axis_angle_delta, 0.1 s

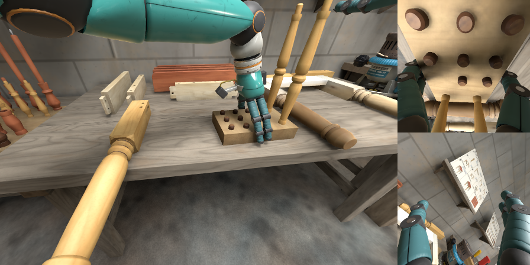R 547 -354 1026, 94 -4 34, -32 -41 86, 126, tips 0 -75 146, 12 74 147, -12 74 147. L 542 -173 705, 2 -26 -97, 99 10 -1, 126, tips 0 69 145, 12 -77 145, -12 -73 147. Base. Head -3 35. Camera 183 -4 924, 82 -4 -58, -5 -100 0

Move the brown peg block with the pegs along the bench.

right position: 0.0 0.0 0.0; thumb: 0.0 0.0 0.0; index: 0.0 0.0 0.0; middle: 0.0 0.0 0.0
left position: 0.0 0.0 0.0; gripper: 10.1; thumb: 0.0 -1.8 0.4; index: 0.0 1.7 0.5; middle: 0.0 1.7 0.4
base: 0.0 0.0 0.0
head: 0.1 0.0
